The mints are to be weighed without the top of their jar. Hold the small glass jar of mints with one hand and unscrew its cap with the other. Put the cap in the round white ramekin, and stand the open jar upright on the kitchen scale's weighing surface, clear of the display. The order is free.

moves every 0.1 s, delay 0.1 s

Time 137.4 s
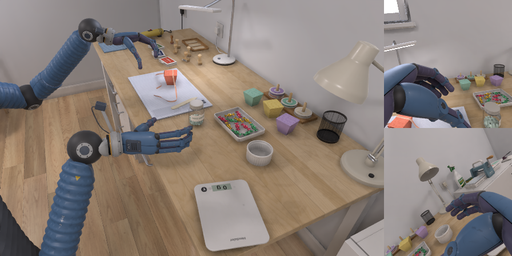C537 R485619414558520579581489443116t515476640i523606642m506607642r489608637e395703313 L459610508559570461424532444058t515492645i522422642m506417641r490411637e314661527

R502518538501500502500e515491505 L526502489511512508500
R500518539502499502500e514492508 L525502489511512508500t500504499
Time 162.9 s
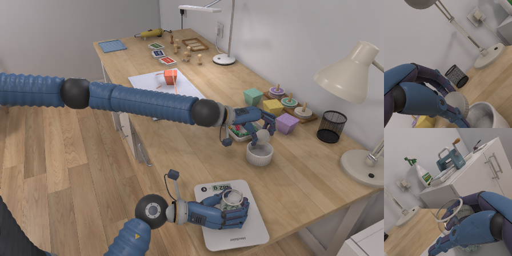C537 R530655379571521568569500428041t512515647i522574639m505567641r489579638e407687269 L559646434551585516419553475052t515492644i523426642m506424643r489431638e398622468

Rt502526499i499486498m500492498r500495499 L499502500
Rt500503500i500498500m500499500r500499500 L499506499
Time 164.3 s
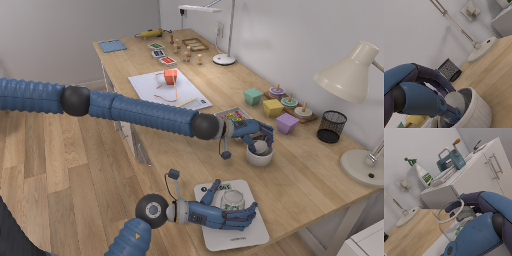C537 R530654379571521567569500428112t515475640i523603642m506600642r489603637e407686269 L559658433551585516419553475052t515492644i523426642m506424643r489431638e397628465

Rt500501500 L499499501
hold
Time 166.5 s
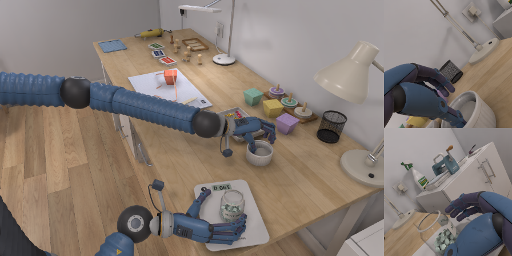C537 R520652367571521567569500428106t515481641i523602642m506602642r489603637e401685257 L560655433551585516419553475064t515498643i523420642m506418643r489426638e398621467

R474478475e490489471 L487460497m500502499r500494500
R476474478e493487474 L476457493
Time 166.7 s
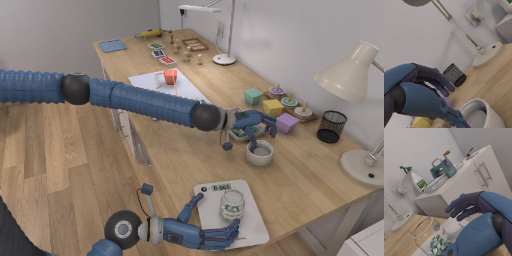C537 R515649361571521567569500428106t515481641i523602642m506602642r489603637e398683251 L559647433551584516419554475064t515498643i523419643m506419643r489423638e399618469

R478474482500500500500e495487478 L469458492
R481476484e496488481 L467463491t500499500
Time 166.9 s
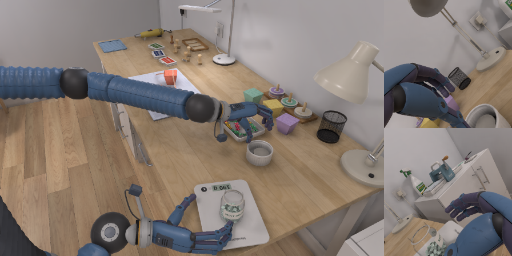C537 R510643357571521567569500428106t515481641i523602642m506602642r489603637e396680244 L553638431551584516419554475063t515498643i523419643m506420642r489420638e397615474

R486482488e497491486 L473473492
R491487491e498494491 L481481494
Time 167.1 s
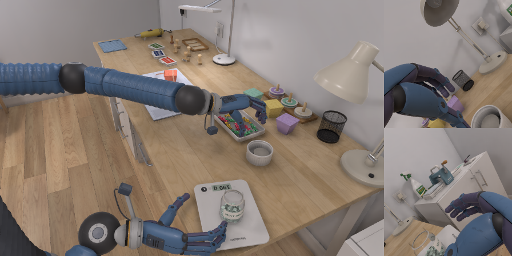C537 R506639354571521567569500428106t515481641i523602642m506602642r489603637e395678240 L546631429552584516419554475063t515498643i523420643m506420642r489420638e395613480

R495492496e499497496 L490489497
Re500499499 L496495500
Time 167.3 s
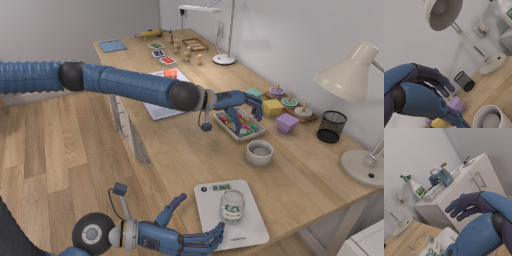C537 R505637352571521567569500428106t515481641i523602642m506602642r489603637e394676238 L543628428551584516419554475062t515497643i523420643m506420642r489420638e394612482

hold
hold
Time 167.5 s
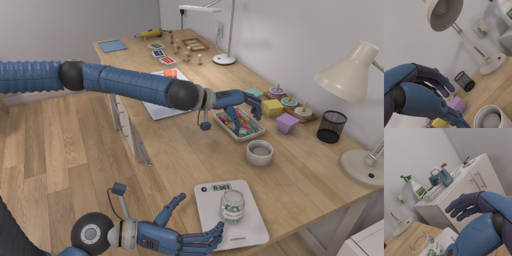C537 R504637352571521567569500428106t515481641i523602642m506602642r489603637e394676237 L543628428551585516419553475062t515497643i523420643m506420642r489420638e394612483

R499498500
hold
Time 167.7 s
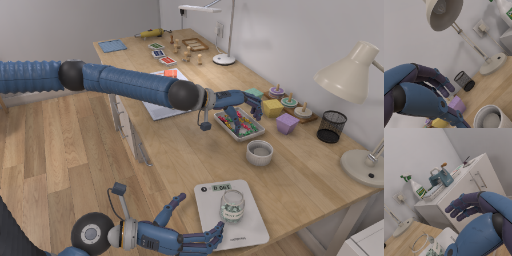C537 R504637352571521567569500428106t515481641i523602642m506602642r489603637e394676237 L543628428551585516419553475062t515497643i523420643m506420642r489420638e394612483

hold
hold
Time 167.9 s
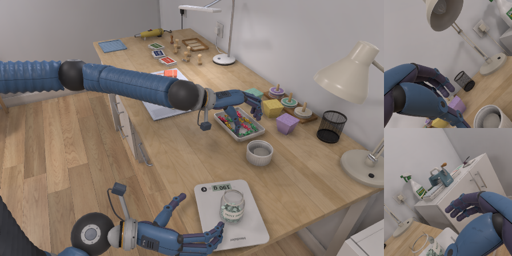C537 R504637352571521567569500428106t515481641i523602642m506602642r489603637e394676237 L543628428551585516419553475062t515497643i523420643m506420642r489420638e394612483

hold
hold
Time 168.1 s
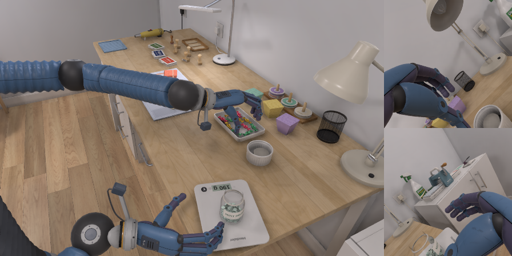C537 R504637352571521567569500428106t515481641i523602642m506602642r489603637e394676237 L543628428551585516419553475062t515497643i523420643m506420642r489420638e394612483

done
